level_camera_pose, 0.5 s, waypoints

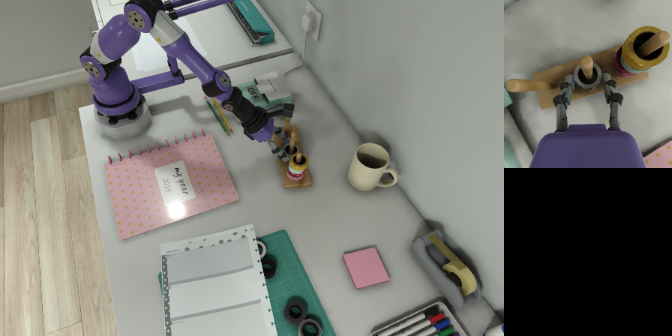R 90 736 599, 64 76 -8, -12 0 -99, 44. Camera 768, 0 81 59, 100 0 0
R522684400564576492488500401044

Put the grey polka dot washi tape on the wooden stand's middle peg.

R523684400565575492488500401054
